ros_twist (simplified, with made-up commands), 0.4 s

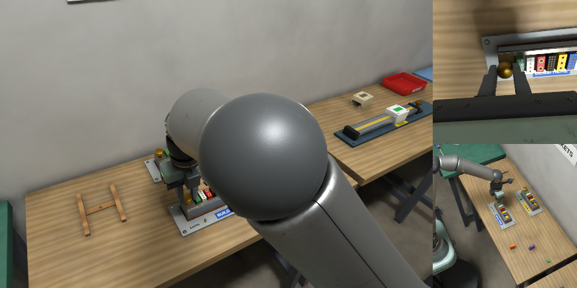R 515 125 75, 1 0 -100, -1 -100 0, 24. Camera 83 303 632, 66 -40 -64, -49 -87 3

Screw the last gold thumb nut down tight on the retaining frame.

twist: {linear: {x: 0.000, y: 0.000, z: 0.000}, angular: {x: 0.00, y: 0.00, z: -0.01}}
gripper: {position: 0.034}
